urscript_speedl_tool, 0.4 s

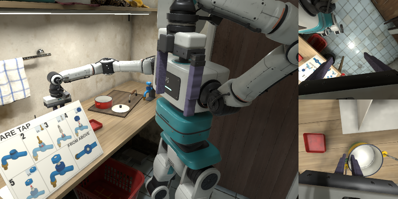R -460 612 992, -1 100 0, -69 -1 -72, 21. L 73 210 481, 0 100 0, 43 0 -90, 128. Base. Camera 707, 2 41 91, 100 -5 0

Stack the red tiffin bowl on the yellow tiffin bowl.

speedl(in_tool([-0.001, 0.001, -0.116, 0.00, 0.00, 0.00]), a=5) # right
rq_move(214) # right
speedl(in_tool([0.000, 0.000, 0.000, 0.00, 0.00, 0.00]), a=5) # left
rq_move(0) # left
set_base([0.000, 0.000, 0.000])
